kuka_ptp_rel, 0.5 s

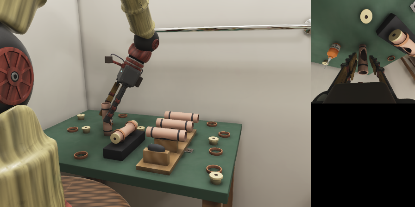R joints 16 31 26 77 30 64 44, 631 -47 74, -10 50 -86, -98 -20 -1, 44. Torso joints 149. Camera -233 -183 336, 97 -3 -26, -4 -100 -2

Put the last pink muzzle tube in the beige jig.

PTP_REL {A1 -17.28, A2 -8.35, A3 2.92, A4 8.57, A5 -46.05, A6 -18.09, A7 51.29}
